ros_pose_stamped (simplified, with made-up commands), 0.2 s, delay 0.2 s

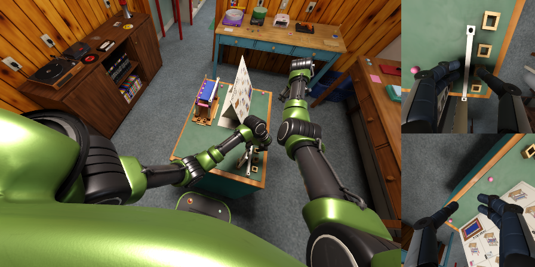R 812 -286 214, -1 -1 -100, -77 64 0, 34, tips 0 -26 146, 12 25 147, -12 25 147. L 487 -177 93, 0 0 -100, 2 -100 0, 30, tips 0 24 146, 12 -23 147, -12 -23 147. Base. Camera 99 18 835, 47 15 -87, 30 -96 0
right_pose: {position: {x: 0.8124, y: -0.2858, z: 0.2138}, orientation: {x: 0.424, y: -0.905, z: 0.004, w: 0.009}}
right_gripper: {position: 0.0345}
right_thumb: {thumb_x: 0.0000, thumb_y: -0.0264, thumb_z: 0.1456}
right_index: {index_x: 0.0115, index_y: 0.0252, index_z: 0.1469}
right_middle: {middle_x: -0.0115, middle_y: 0.0252, middle_z: 0.1469}
left_pose: {position: {x: 0.4875, y: -0.1774, z: 0.0929}, orientation: {x: -1.000, y: -0.010, z: 0.001, w: 0.001}}
left_gripper: {position: 0.0301}
left_thumb: {thumb_x: 0.0000, thumb_y: 0.0243, thumb_z: 0.1457}
left_index: {index_x: 0.0115, index_y: -0.0230, index_z: 0.1468}
left_middle: {middle_x: -0.0115, middle_y: -0.0229, middle_z: 0.1467}
base: {forward: 0.0000, left: 0.0000, turn_left: 0.000}

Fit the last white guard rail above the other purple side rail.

right_pose: {position: {x: 0.8125, y: -0.2857, z: 0.2139}, orientation: {x: 0.424, y: -0.905, z: 0.004, w: 0.009}}
right_index: {index_x: 0.0115, index_y: 0.0253, index_z: 0.1469}
right_middle: {middle_x: -0.0115, middle_y: 0.0253, middle_z: 0.1469}
left_pose: {position: {x: 0.4914, y: -0.1751, z: 0.0641}, orientation: {x: -1.000, y: -0.010, z: 0.001, w: 0.001}}
left_gripper: {position: 0.0245}
left_thumb: {thumb_x: 0.0000, thumb_y: 0.0208, thumb_z: 0.1447}
left_index: {index_x: 0.0115, index_y: -0.0200, index_z: 0.1463}
left_middle: {middle_x: -0.0115, middle_y: -0.0204, middle_z: 0.1462}
base: {forward: -0.0002, left: 0.0002, turn_left: 0.000}
